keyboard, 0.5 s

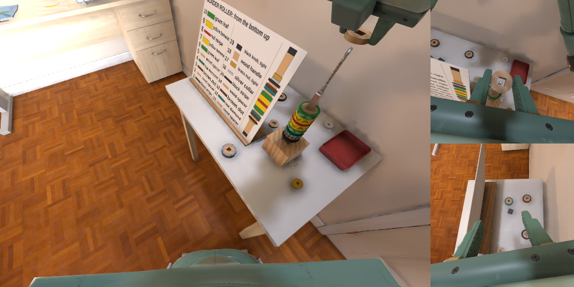R 224 116 482, -48 75 46, 69 0 73, 63. L 216 114 270, 55 71 44, 62 0 -78, 34. Base. Camera 1184, 0 85 53, 100 0 0

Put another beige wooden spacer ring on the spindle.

L> d3 f37 w1 x34
